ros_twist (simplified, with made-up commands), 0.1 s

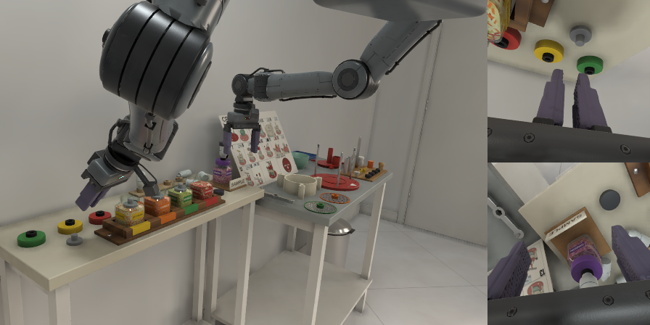R 574 -74 962, 0 0 -100, 0 100 0, 94. L 374 435 920, 49 39 -78, -62 79 0, 16. Base. Camera -434 572 1220, 81 -53 -24, -53 -84 7

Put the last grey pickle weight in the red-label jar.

right_twist: {linear: {x: 0.000, y: 0.000, z: 0.000}, angular: {x: 0.00, y: 0.00, z: 0.00}}
right_gripper: {position: 0.094}
left_twist: {linear: {x: 0.025, y: 0.049, z: -0.133}, angular: {x: 0.02, y: -0.05, z: 0.41}}
left_gripper: {position: 0.016}
cmd_vel: {linear: {x: 0.000, y: 0.000}, angular: {z: 0.00}}
